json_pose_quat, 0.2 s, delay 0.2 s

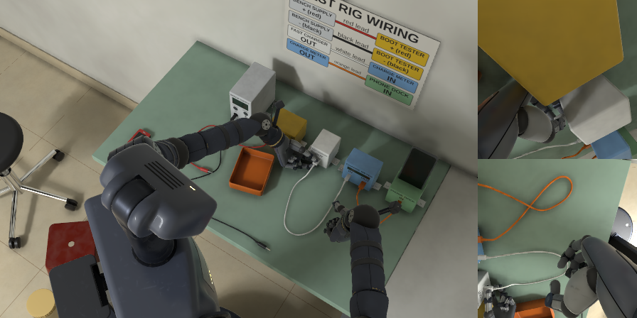R 524 114 150, -3 86 -51, -7 -51 -86, 11, tips 18 29 106, 17 66 107, 6 43 74, -10 41 66, -21 39 60. L 583 344 42, 69 -71 -16, 7 -17 98, 1, tips 14 -40 123, 23 -57 125, 0 -55 124, -10 -43 56, -22 -42 51. Base. Camera 72 -418 1569, 17 48 -86, 93 -38 -3
{"right": {"position": [0.524, 0.114, 0.150], "rotation": [0.494, -0.869, 0.022, 0.029], "gripper": 0.011, "thumb": [0.018, 0.029, 0.106], "index": [0.017, 0.066, 0.107], "middle": [0.006, 0.043, 0.074], "ring": [-0.010, 0.041, 0.066], "little": [-0.021, 0.039, 0.060]}, "left": {"position": [0.583, 0.344, 0.042], "rotation": [0.590, 0.716, 0.264, 0.264], "gripper": 0.001, "thumb": [0.014, -0.040, 0.123], "index": [0.023, -0.057, 0.125], "middle": [0.000, -0.055, 0.124], "ring": [-0.010, -0.043, 0.056], "little": [-0.022, -0.042, 0.051]}, "base": [0.000, 0.000, 0.000]}

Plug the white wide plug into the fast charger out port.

{"right": {"position": [0.526, 0.116, 0.149], "rotation": [0.493, -0.869, 0.022, 0.030], "thumb": [0.018, 0.028, 0.107], "ring": [-0.010, 0.041, 0.065], "little": [-0.021, 0.039, 0.059]}, "left": {"position": [0.583, 0.343, 0.043], "rotation": [0.591, 0.713, 0.262, 0.271], "gripper": 0.000, "thumb": [0.020, -0.073, 0.106], "index": [0.020, -0.040, 0.117], "middle": [0.005, -0.040, 0.115], "ring": [-0.010, -0.043, 0.055]}}
